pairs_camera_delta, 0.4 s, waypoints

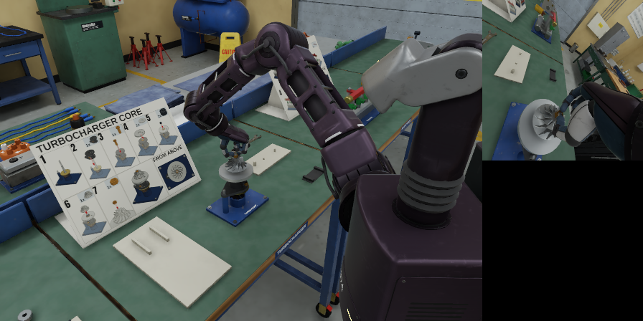R -13 -11 1015, 4 84 54, 94 -21 27, 3, tips 15 27 90, 16 48 92, 6 38 53, -8 37 47, -18 35 43. Base. Camera 716, -3 -84 -54

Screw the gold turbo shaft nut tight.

position x=-2 y=+0 z=+0 rotation rx=+0.7 ry=+10.9 rz=+7.5 grip=-3 thumb thumb_x=+2 thumb_y=+11 thumb_z=-6 index index_x=+1 index_y=-12 index_z=-7 middle middle_x=+0 middle_y=+0 middle_z=+1 ring ring_x=+0 ring_y=+0 ring_z=+0 little little_x=+0 little_y=+0 little_z=+0 | base forward=+0 left=+0 turn_left=+0.1
